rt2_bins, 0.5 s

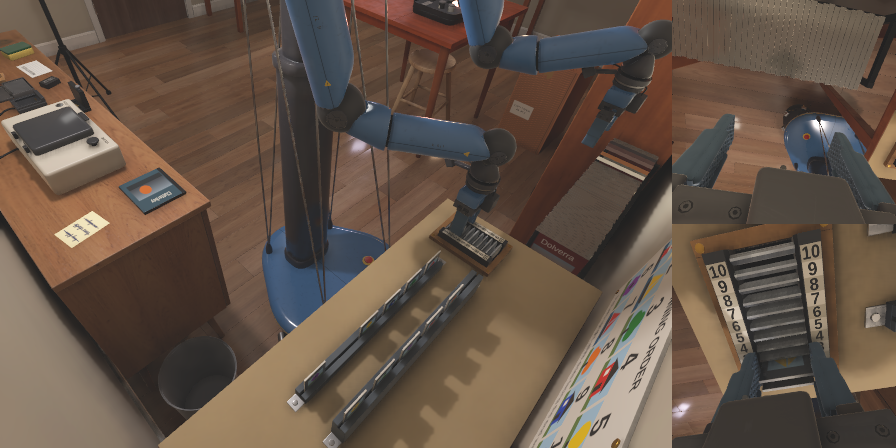R 415 15 49, 0 0 -100, 0 -100 0, 49. L 528 366 205, 0 0 -100, 0 -100 0, 94. Base. Camera 626 -699 739, -44 52 -73, 72 69 5

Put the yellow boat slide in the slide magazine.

0 128 128 127 128 128 128 90 128 128 128 128 128 128 0 128 128 128
